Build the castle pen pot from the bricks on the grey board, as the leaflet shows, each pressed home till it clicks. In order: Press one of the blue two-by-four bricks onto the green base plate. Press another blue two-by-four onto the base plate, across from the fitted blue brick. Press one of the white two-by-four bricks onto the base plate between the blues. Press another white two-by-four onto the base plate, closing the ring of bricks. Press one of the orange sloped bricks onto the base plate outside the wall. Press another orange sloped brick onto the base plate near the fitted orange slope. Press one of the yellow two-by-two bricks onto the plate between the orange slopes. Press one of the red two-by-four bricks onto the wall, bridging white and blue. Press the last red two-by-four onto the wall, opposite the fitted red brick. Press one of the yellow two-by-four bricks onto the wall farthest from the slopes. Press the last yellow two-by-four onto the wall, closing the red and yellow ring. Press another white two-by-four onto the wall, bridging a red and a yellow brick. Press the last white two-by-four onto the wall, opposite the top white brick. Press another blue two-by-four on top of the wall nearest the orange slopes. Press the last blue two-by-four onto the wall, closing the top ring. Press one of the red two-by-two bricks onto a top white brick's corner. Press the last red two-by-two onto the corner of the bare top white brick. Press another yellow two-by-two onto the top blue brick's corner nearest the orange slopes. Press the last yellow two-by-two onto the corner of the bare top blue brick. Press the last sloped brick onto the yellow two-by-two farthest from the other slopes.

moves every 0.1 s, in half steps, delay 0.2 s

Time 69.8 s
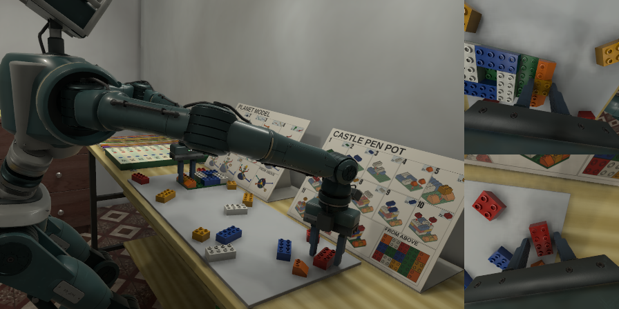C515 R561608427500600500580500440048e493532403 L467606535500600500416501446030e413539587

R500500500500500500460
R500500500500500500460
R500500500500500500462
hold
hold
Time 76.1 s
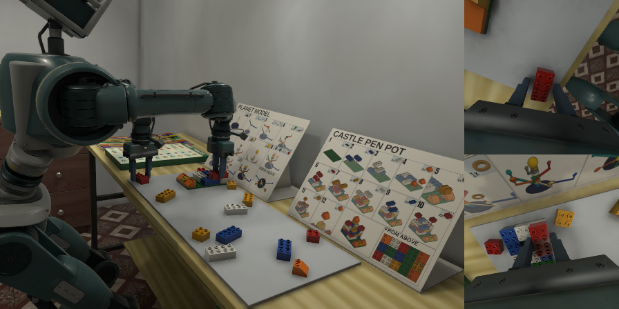C515 R494602544499600499553499415043e491528471 L427608536499600500431500428039e392539601

hold
hold
R500498500 L500498500
R500484500 L502484501
R504468495500498500500 L509464502501494498500
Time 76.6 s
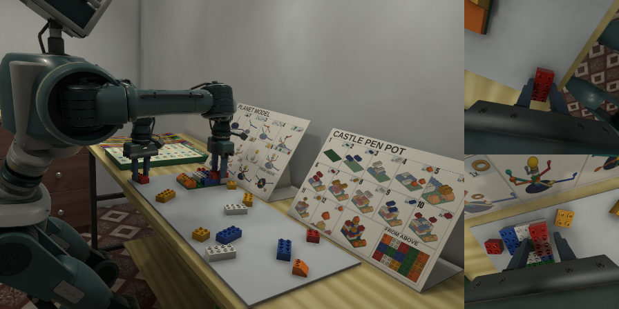C515 R494601544499600499553500415048e491527471 L427607536499600500431500428030e392539601

R514462476500486500500 L528450510501480498500
R528466453500472500500 L550446517500464500500
R541478433500458500500 L577460526500446500500
R548488421500450500500 L596478531500432500500e530486485
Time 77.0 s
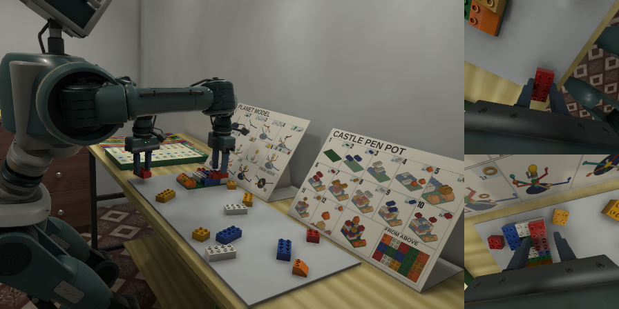C515 R496594539500600499562500421048e494523466 L433598538500600501442500419030e393535601

R552498416500448500500 L602492533500426500500e536490480
R552502416500448500500 L602498536500426497500
R550502415499448502500 L604500537500424497500
R549504416499448502500 L602502536501426498500
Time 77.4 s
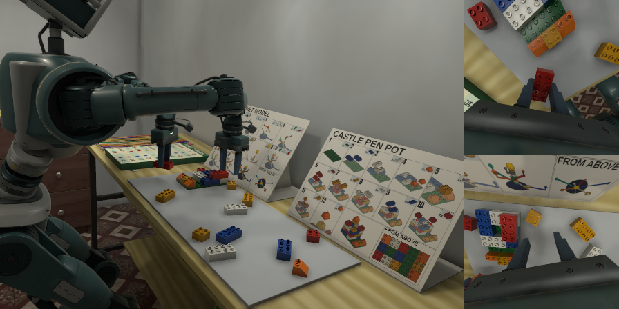C515 R506593523500600500584500446048e499523448 L451595544499600500484500401030e400533597

R544512425500454500500 L591504530501434498500
R536522439500462500500 L575506524501446498500
R525530456500472500500e501510470 L556510519501458498500
R517534473498482499500e499508482 L540512514501470498500
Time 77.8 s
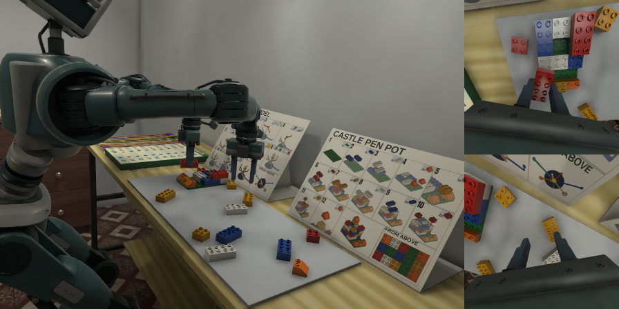C515 R516594507499600500598501478048e500525434 L472595550500600500535500406030e409534590

R507528488498492499500e501510498 L524514509501484498500
R503522497e500508500 L512514504500492500500
L504510501
hold
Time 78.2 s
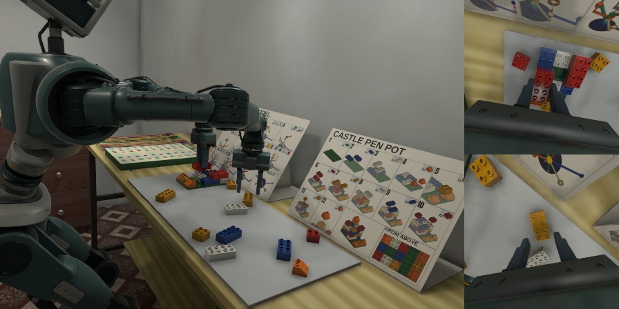C515 R519601501499600499599501490048e500527432 L479598553500600501552501415030e413536587

R500498500
R500500500
hold
hold
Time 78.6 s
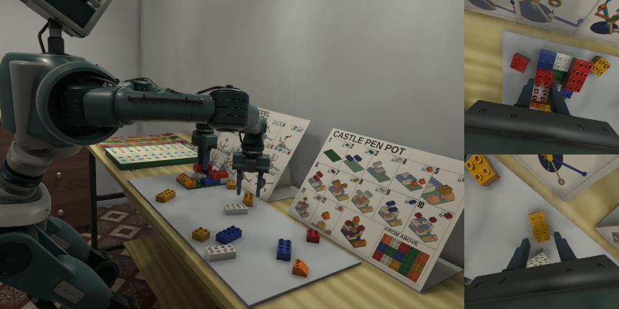C515 R519602501500600499599500489048e500527432 L480599553500600501553501415030e413536587

hold
R500516500 L500506500
R502532501 L502510501
R502532501 L502512501
R500520500 L500512500
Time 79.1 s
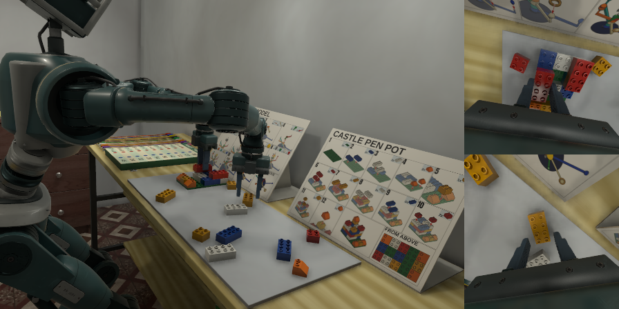C515 R519605502499600499599501489048e500528433 L480600553500600501553501415030e413537587

R499510502 L498518499
L498530499
L498542499501500498500
L498550499
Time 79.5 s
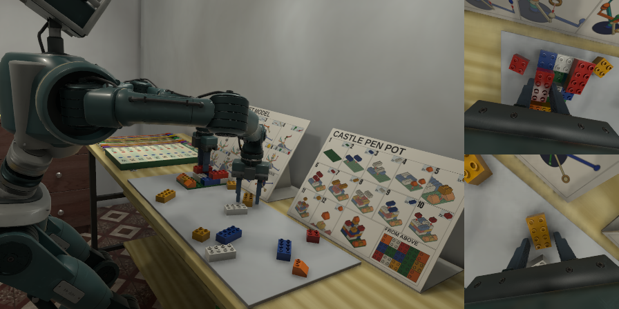C515 R519608502500600499599500489048e500530433 L480600553500600500553500415030e413537587

L498552499501500498500
L498550499499500502500
L498532499
L497514500500500500500e497498503
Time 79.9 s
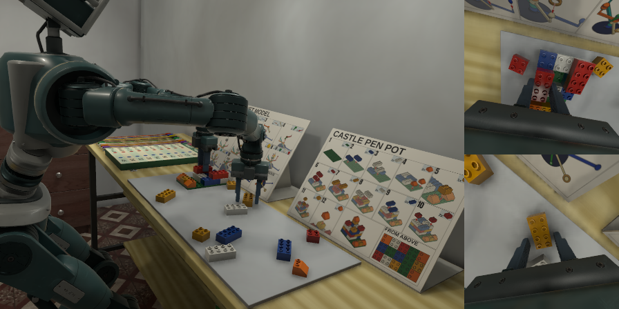C515 R518607502500600499599500489048e500530433 L480600553500600500553500415030e413538587

L498510499
hold
hold
hold
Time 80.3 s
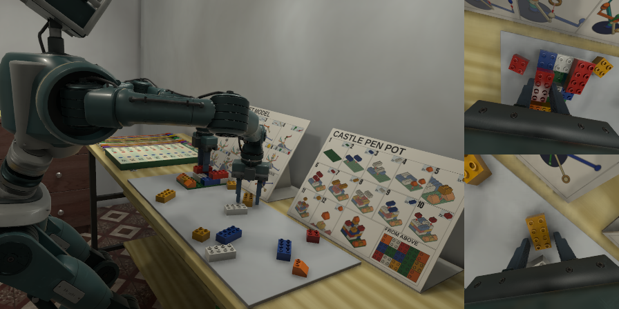C515 R519608502500600499599500489048e500530433 L480600553500600500553500415030e413537587

L498506499500498500500
L498502499
L496502499
hold
L497504500
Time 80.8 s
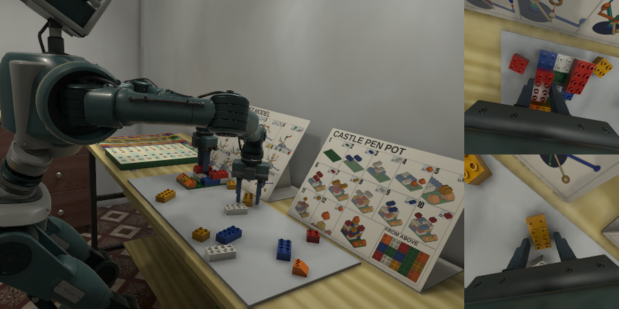C515 R519608502499600499599500489048e500530433 L480600553500600500553500415030e412537587

L500506500
L500516500
L503528500
L503538500501500498500
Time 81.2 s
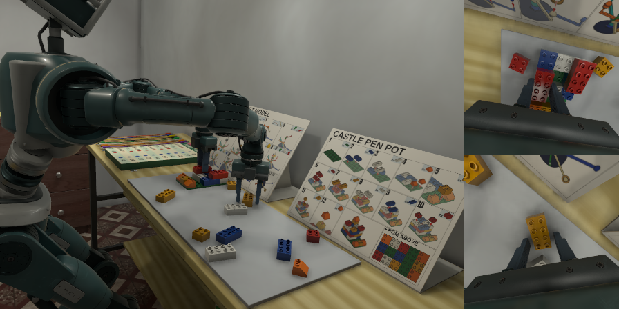C515 R519608502500600499599500489048e500529433 L479601553500600500554500416030e412537587

L502544501
L502544501500500500500
L502540501497500503500
L502524501499500502500
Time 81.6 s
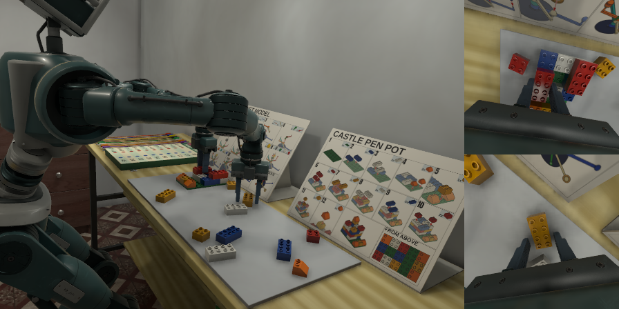C515 R518607502500600499599500489048e500529433 L479601553500600500554500416030e413538587

L500506500
L500502500500500500500
hold
L500500500
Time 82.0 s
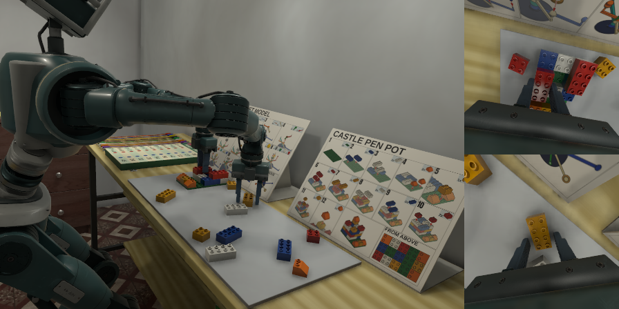C515 R519608502499600499599500489048e500530433 L480601553500600500553500416030e413538587

hold
R500500500502500501460 L500500500500500500518
R500500500502500501460
R500502500500500500460
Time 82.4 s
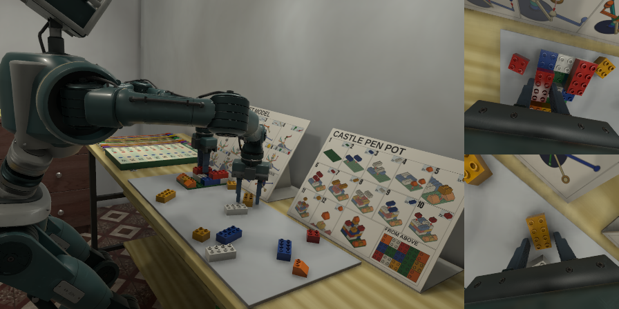C515 R519608502499600500599501489047e500530433 L480601553500600500553500415035e413538587

R500502500500500500462
hold
hold
R500498500 L500498500
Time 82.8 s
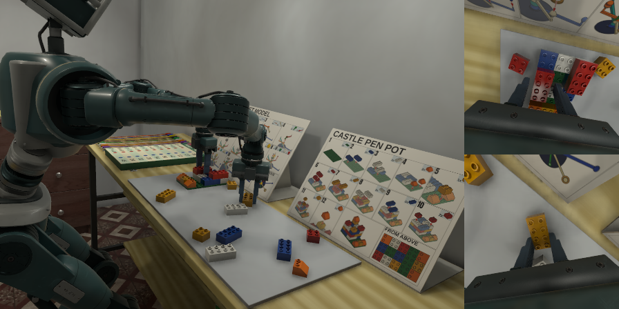C515 R519608502499600500599501489030e500530433 L480601553500600500553500416048e413538587

R500484500 L500484500
R497466503500498500500 L498466496
R492446514500494500500 L485456480500492500500e499470504
R486434527500490500500 L470456461500484500500
R476440550500482500500 L452468441500476500500
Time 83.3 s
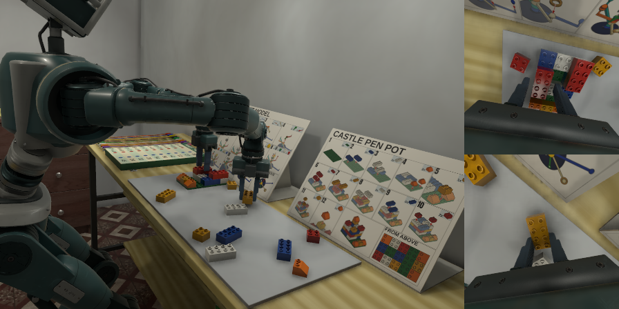C515 R518603502499600500600501490030e500527433 L479596552500600500554500416048e412534588

R465454572500474500500 L442482425500470500500
R458476584500468500500e494484575 L439496420500466500500
R456490587500466500500 L439500420499466502500
R454498589500468500500 L439502420499466502500
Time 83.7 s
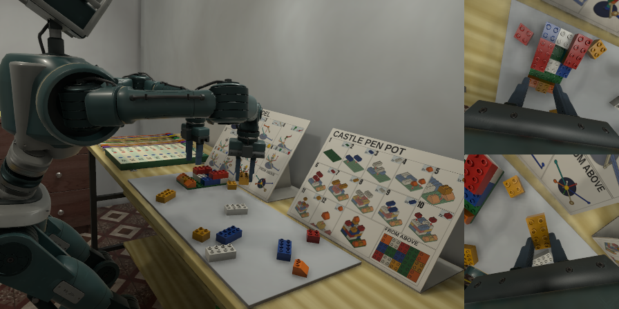C515 R512591514499600500600501506030e499523444 L468591539501600501569500428048e412532588

R453500591500468500500 L439502420500466500500
R454500589501466498500 L444502427500470500500
R456502587501466498500 L450504437499474502500
R461504577501472498500 L462508452499478502500e517498483
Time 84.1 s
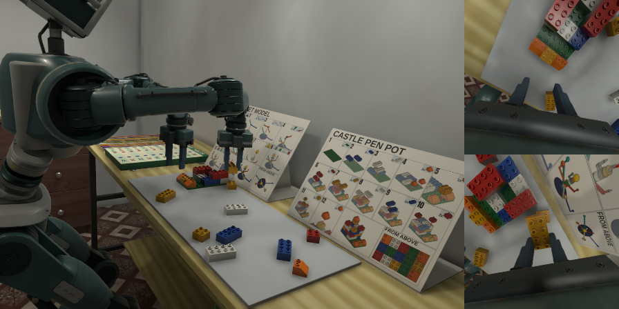C515 R503591534499600499595501530030e495524463 L455591522501600501585500447048e415533585

R467506563502478501500 L473512463500484500500e514498486
R474508548502482501500 L485512477500490500500e510504488
R481510536500486500500 L492514488e504512495
R491510521501492498500 L497510497
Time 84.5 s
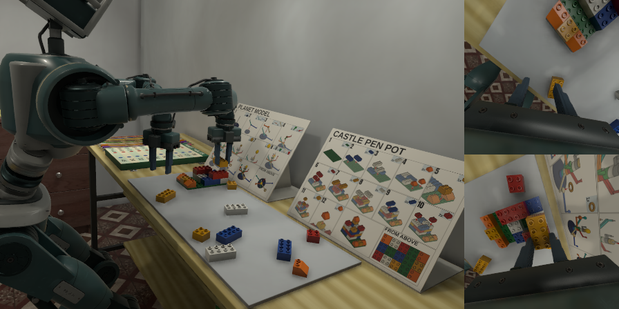C515 R495592549499600499587502549030e489526476 L448593512501600501591500459048e418533581

R495512509
R500508503
hold
R500502500
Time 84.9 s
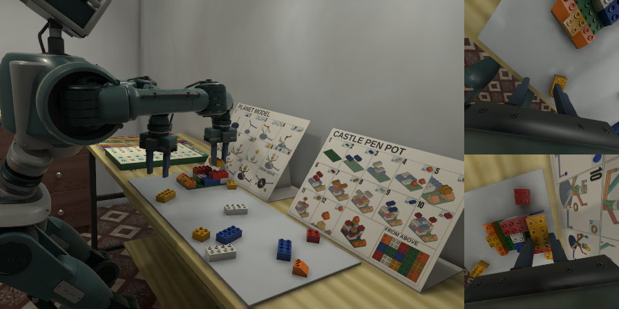C515 R493594553499600500585501553030e487528479 L447594511500600500592500460048e418534581

hold
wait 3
R501506498
R503514500500498500500
R501518498
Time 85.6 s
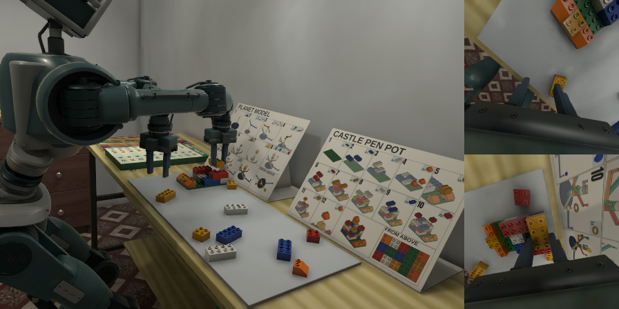C515 R493594553499600500585501553030e487528479 L447594512500600500592500460048e418534581

R500518500
R500518497
R498518496
R498516496
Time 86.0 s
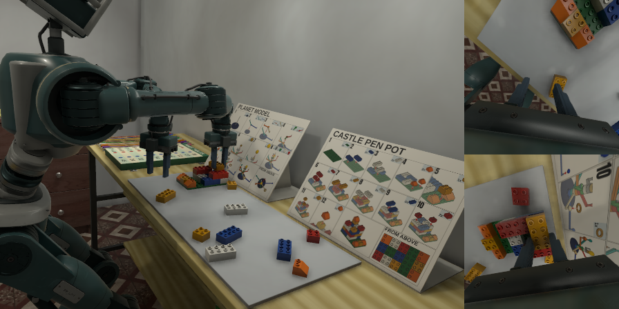C515 R493598553499600500584501554030e487530479 L447594512500600500592500460048e418534581

R498514499
R500518500498500499500
R500528500
R500538500494500498500
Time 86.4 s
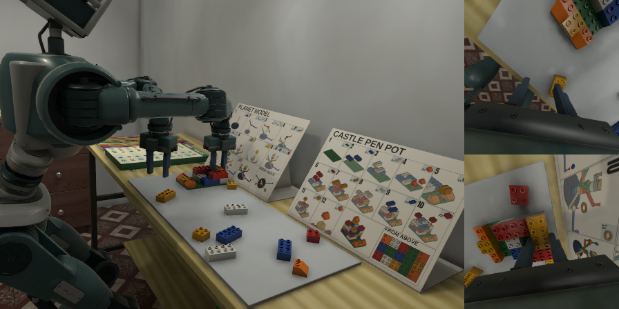C515 R493601552499600500584501554030e487531479 L447594512500600500592500460048e418534581

R500544500
R500542500
R501540498498500499500
R500522500500500500500
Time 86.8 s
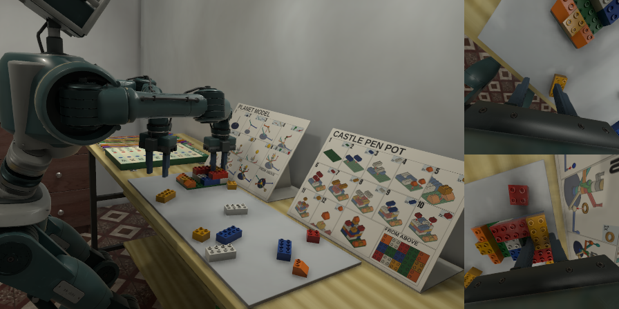C515 R493601552500600499584501554030e486532480 L447594511501600501592500460048e418534581

R500506500
R500502500
R500500500
hold
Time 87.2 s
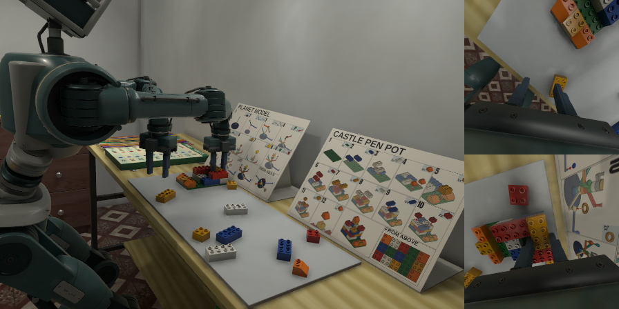C515 R493601552500600499584501554030e487531479 L447594512500600500592500460048e418534581

hold
R500500500500500500518
hold
hold
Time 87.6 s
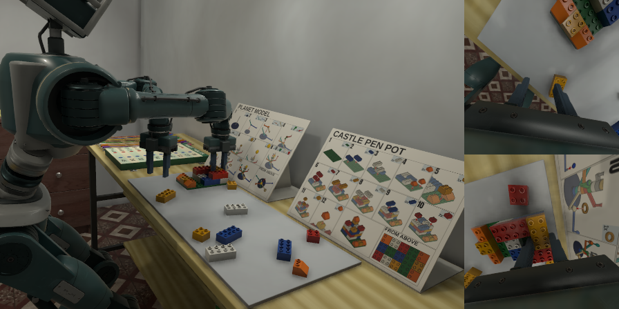C515 R493601552500600499584501554038e487531479 L447594512500600500592500460048e418534581

hold
R500498500
R500482500
R499464494500504503500
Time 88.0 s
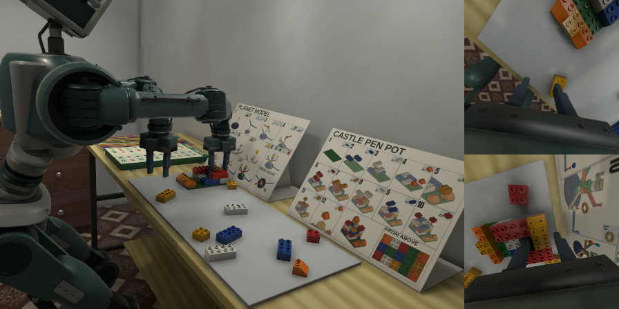C515 R493601552500600499584501554048e487531479 L447594512500600500592500460048e418534581

R502460466499514502500
R505468433500526500500
R507482408500536500500
R507492395500542500500
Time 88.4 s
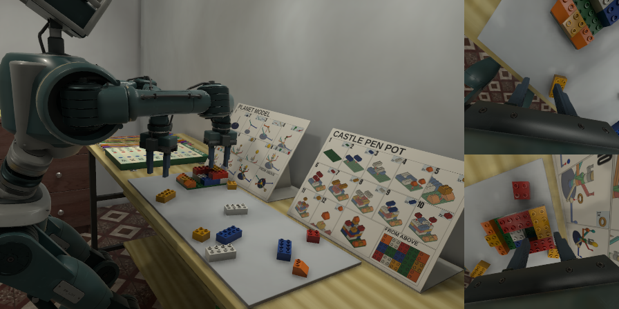C515 R493594545499600499589501545048e491526471 L447594512500600500592500460048e418534581

R508498388500544500500e532480393
R508500388499544502500e523478395
R508502388499544502500e514484396
R508502388499544502500e508496391 L501498498
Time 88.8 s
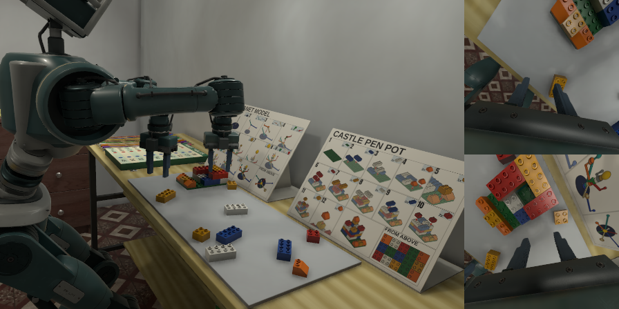C515 R495593519499600500599501511048e498522449 L447594512500600500592500460048e418534581

R506502387499544502500e500500388 L505488497
R508500388499544502500e491498393 L512480492
R508500388497544500500 L528482481
R509500387497544500500 L544494471
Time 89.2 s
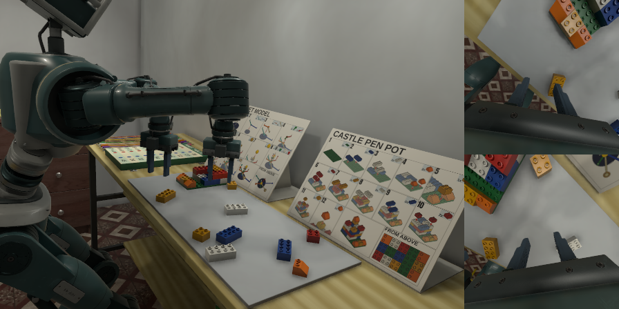C515 R496593498499600500598501483048e498521425 L448592511500600500592500460048e419533580

R509502387500544500500 L544518474
R508502388500544500500 L532538479
R506500390497542500500 L517544488
R506500390497542500500 L508540496
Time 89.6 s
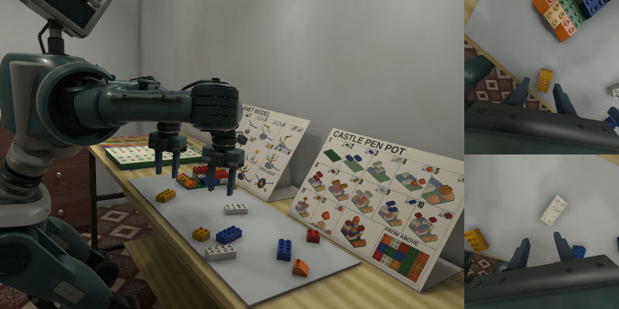C515 R498593474499600500588501452048e491523401 L456595505500600500592500460048e424535573

R506500390499544502500 L503530500
R508500388500544500500 L500518500
R509502389498542499500 L500508500
R508504391497542500500
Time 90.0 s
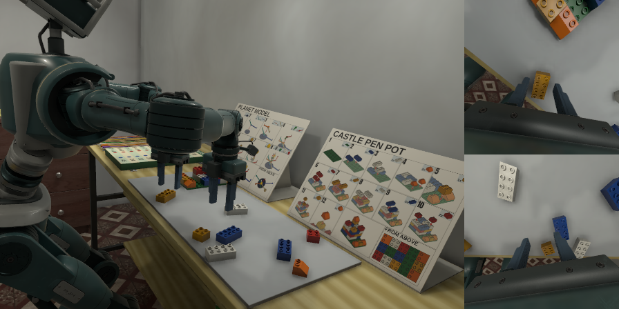C515 R499593451499600500568501426048e475529380 L457601505500600500592500460048e424539572

R506510403499538502500
R505520417500532500500
R505530440498524499500e453522478
R503534461497516500500e474512487
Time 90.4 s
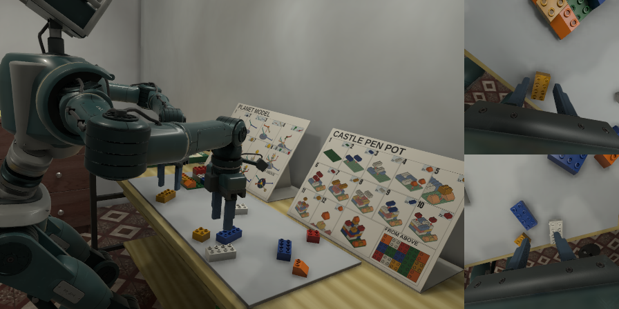C515 R500595429499600500544501410048e458535368 L457602505500600500592500460048e424539572

R502530481e489502494
R501524493e498500499
R501512498500500500500
hold
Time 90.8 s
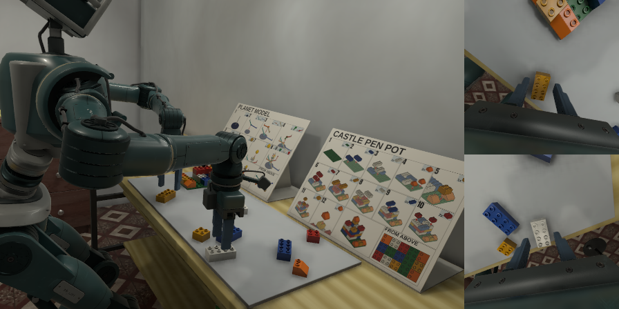C515 R501601424499600499537500407048e455537366 L457602505500600500592500460048e424539572

R499500502
hold
L500504500
L500516500500498500500
L501530498
L501530498
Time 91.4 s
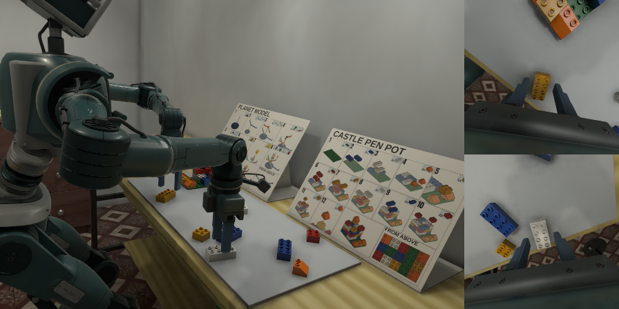C515 R501602424499600500537500407048e455537366 L457602505500600500592500460048e424540572

L500520500
L499508502
hold
L500502500
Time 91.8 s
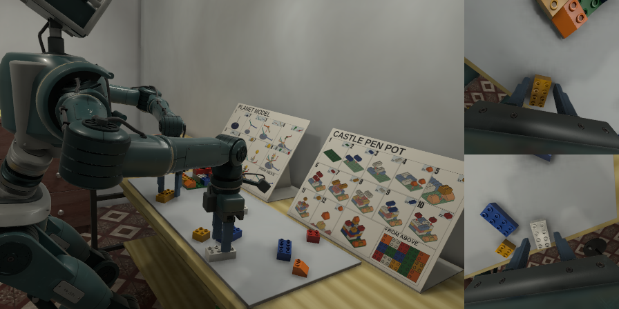C515 R501602424499600500537500407048e455537366 L458607505500600500592500461048e424542572

hold
hold
hold
L500498500500500500460
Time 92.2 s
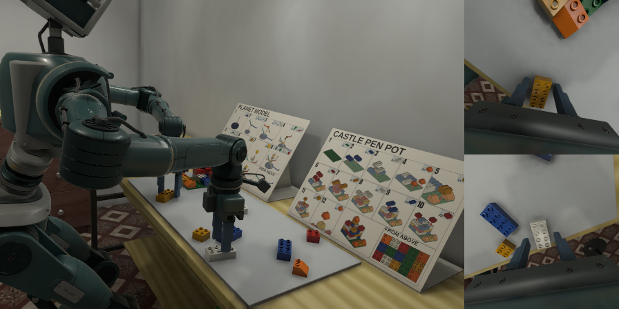C515 R501602424499600500537500407048e455537366 L457608505500600500592500461048e424542572

L500498500500500500460
L500500500500500500460
L500500500500500500463
hold
hold
